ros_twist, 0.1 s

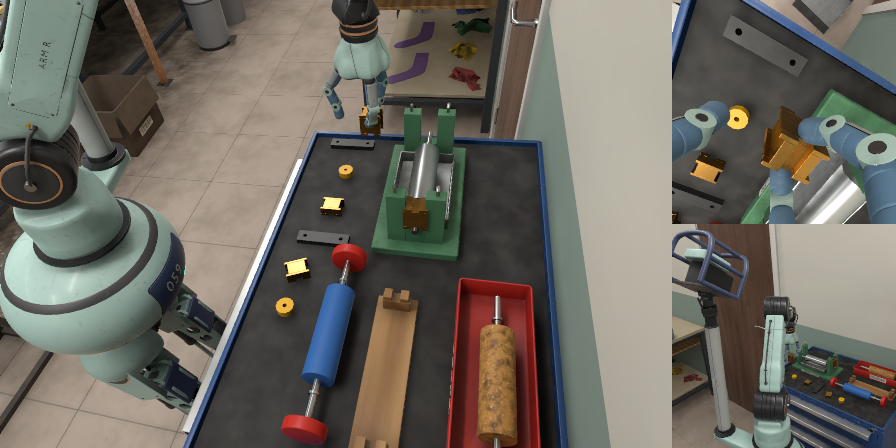R 493 200 1073, 0 0 -100, 98 -18 0, 46, tips 0 -50 147, 20 9 148, -19 9 148. Base. Camera 542 -523 1572, -13 67 -74, 99 6 -12

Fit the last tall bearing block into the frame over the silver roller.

twist: {linear: {x: 0.114, y: -0.022, z: 0.232}, angular: {x: 0.15, y: -0.09, z: 0.00}}
gripper: {position: 0.031}
thumb: {thumb_x: 0.000, thumb_y: 0.000, thumb_z: 0.000}
index: {index_x: 0.000, index_y: 0.000, index_z: 0.000}
middle: {middle_x: 0.000, middle_y: 0.000, middle_z: 0.000}
cmd_vel: {linear: {x: 0.000, y: 0.000}, angular: {z: 0.00}}
